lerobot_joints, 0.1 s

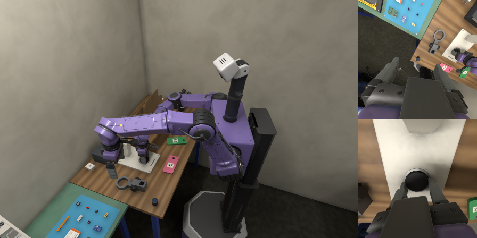R joints 79 22 86 84 -69 -98 97, 514 -46 33, -2 0 -100, -6 -100 1, 56. L joints 157 5 1 79 23 -93 28, 544 274 361, 0 0 -100, 0 -100 0, 94. Torso joints 740. Base. Camera 262 822 1084, 4 -77 -63, -100 -6 2
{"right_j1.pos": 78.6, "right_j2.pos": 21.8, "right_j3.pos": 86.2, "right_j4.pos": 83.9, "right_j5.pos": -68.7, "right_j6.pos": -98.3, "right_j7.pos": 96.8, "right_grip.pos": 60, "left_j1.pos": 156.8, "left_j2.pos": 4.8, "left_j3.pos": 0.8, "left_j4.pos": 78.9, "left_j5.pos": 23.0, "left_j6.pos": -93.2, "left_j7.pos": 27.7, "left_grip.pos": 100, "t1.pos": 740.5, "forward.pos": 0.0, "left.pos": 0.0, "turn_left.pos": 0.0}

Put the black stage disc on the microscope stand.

{"right_j1.pos": 78.7, "right_j2.pos": 21.3, "right_j3.pos": 86.0, "right_j4.pos": 83.3, "right_j5.pos": -68.3, "right_j6.pos": -98.7, "right_j7.pos": 96.8, "right_grip.pos": 75, "left_j1.pos": 156.7, "left_j2.pos": 4.8, "left_j3.pos": 0.8, "left_j4.pos": 78.7, "left_j5.pos": 23.0, "left_j6.pos": -93.3, "left_j7.pos": 27.8, "left_grip.pos": 100, "t1.pos": 740.3, "forward.pos": 0.1, "left.pos": 0.0, "turn_left.pos": 0.0}
